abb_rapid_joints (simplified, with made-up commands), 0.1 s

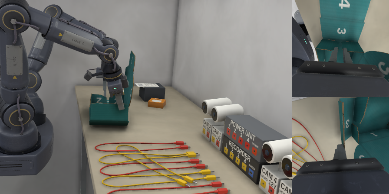R joints -20 3 -13 111 -11 50 16, 428 -192 108, 29 21 -93, 8 97 24, 0. L joints 9 20 30 103 -20 65 -65, 417 123 72, -1 -18 -98, 100 -8 1, 18. Torso joints 403. Base. Camera 234 -1405 466, 22 94 -25, 97 -21 7
T_ROB_R: MoveAbsJ [-20.2,3.3,-13.5,110.5,-10.9,50.4,16.3], v10, fine, tool0;
T_ROB_R: g_MoveTo 0.0;
T_ROB_L: MoveAbsJ [8.8,19.8,30.2,102.8,-20.4,65.1,-64.8], v10, fine, tool0;
T_ROB_L: g_MoveTo 17.6;
Set_torso [403.4];
Set_base [0.0,0.0,0.0];

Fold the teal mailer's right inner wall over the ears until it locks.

T_ROB_R: MoveAbsJ [-27.1,1.6,-8.3,113.8,-22.2,45.9,34.4], v300, fine, tool0;
T_ROB_R: g_MoveTo 0.5;
T_ROB_L: MoveAbsJ [8.8,20.4,29.8,103.4,-20.9,64.4,-64.6], v40, fine, tool0;
T_ROB_L: g_MoveTo 19.3;
Set_base [0.0,-0.1,0.0];
